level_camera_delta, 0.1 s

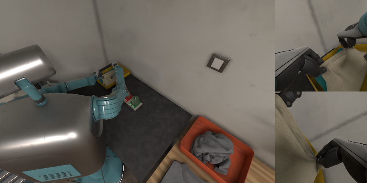R -206 838 1027, 7 81 58, -49 -48 73, 0, tips 15 41 124, 21 54 126, 4 54 124. L -330 841 904, 30 84 45, 36 33 -87, 0, tips 16 -39 123, 22 -52 125, 4 -52 124. Base. Camera 903, 1 76 65, 100 -1 0

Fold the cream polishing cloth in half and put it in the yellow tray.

R492503506505504498500t501509497i500494497m500499499 L494502505501501498500t501492497i499506498m500501499 B500500500
